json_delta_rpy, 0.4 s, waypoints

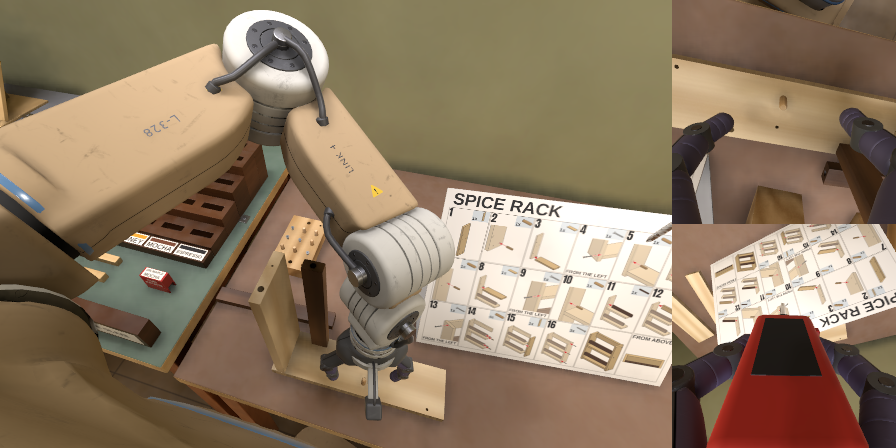R 449 -148 444, 25 1 -97, 10 99 3, 34, tips 0 -26 145, 0 25 146. L 252 87 82, 0 0 -100, -50 87 0, 80, tips 0 50 146, 0 -46 148. Base. Camera 87 40 618, 57 35 -74, 52 -86 0

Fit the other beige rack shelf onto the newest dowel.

{"right": {"position": {"x": -0.9, "y": 3.6, "z": 1.3}, "rotation": {"roll": -0.1, "pitch": 0.0, "yaw": 0.0}, "grip": 0.16, "thumb": {"thumb_x": 0.0, "thumb_y": 39.5, "thumb_z": -20.1}, "index": {"index_x": 0.0, "index_y": -51.8, "index_z": -34.9}}, "left": {"position": {"x": -0.3, "y": 2.5, "z": -0.4}, "rotation": {"roll": 0.2, "pitch": -0.1, "yaw": 0.1}, "grip": 0.81, "thumb": {"thumb_x": 0.0, "thumb_y": 9.2, "thumb_z": -0.8}, "index": {"index_x": 0.0, "index_y": -12.1, "index_z": -0.8}}, "base": {"forward": 3.3, "left": -7.0, "turn_left": -0.8}}
